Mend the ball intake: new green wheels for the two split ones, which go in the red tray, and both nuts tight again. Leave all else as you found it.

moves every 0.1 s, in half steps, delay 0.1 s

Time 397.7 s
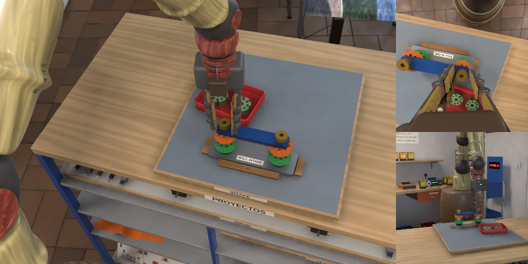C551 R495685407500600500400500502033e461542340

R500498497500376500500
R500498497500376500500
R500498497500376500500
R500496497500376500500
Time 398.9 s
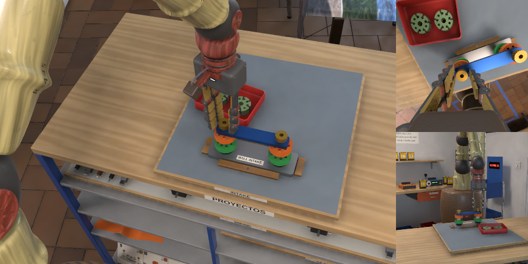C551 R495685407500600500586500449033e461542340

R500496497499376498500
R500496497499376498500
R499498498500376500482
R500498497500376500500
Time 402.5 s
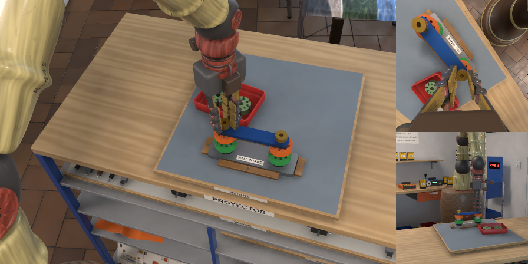C551 R494685407500600500418500443023e461542340

R500496497500536500500
R500496497502530499500
R500496497502524499500
R500496497501518502500
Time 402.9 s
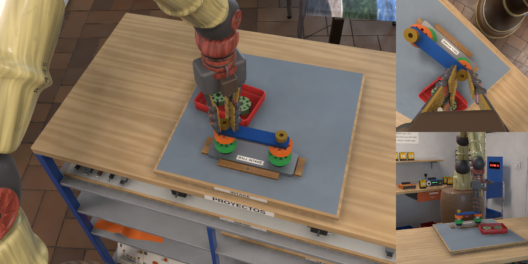C551 R495685407500600500407500462023e461542340

hold
R500496497500504500500
hold
hold
R500496497500502500517
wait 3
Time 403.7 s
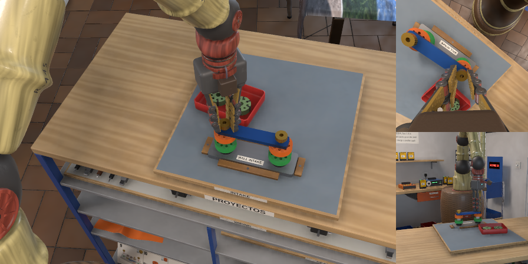C551 R495685407500600500405500468023e461542340

hold
hold
hold
hold
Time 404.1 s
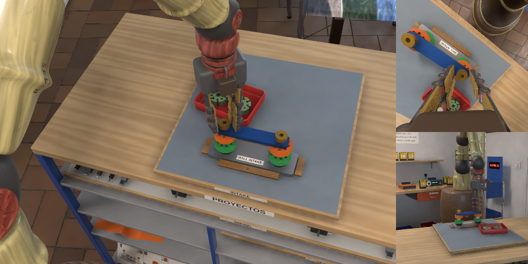C551 R495685407500600500405500468038e461542340

hold
hold
R500478497
R500456497500500500540
R498424494
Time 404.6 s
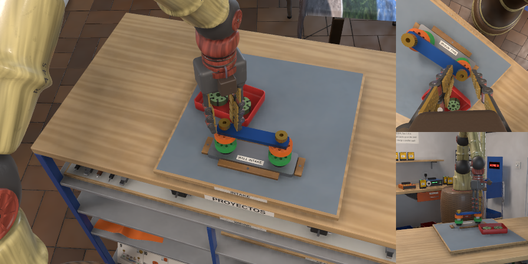C551 R494684407500600500405500468040e461542340

R495406486
R491394479
R486398468
R482410461
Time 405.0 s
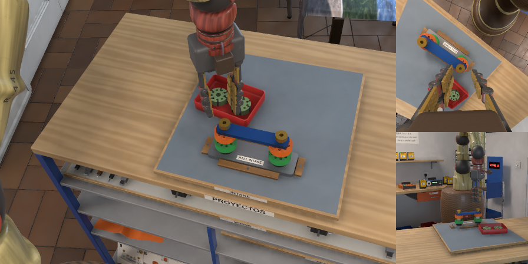C551 R493667405500600500405500468044e456534330

R480426457
R482448463
R486466473
R493482485
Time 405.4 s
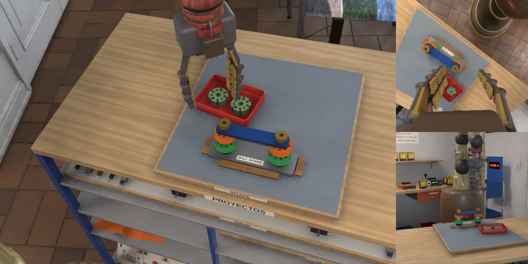C551 R490652398500600501405501468077e449528318

hold
hold
hold
hold
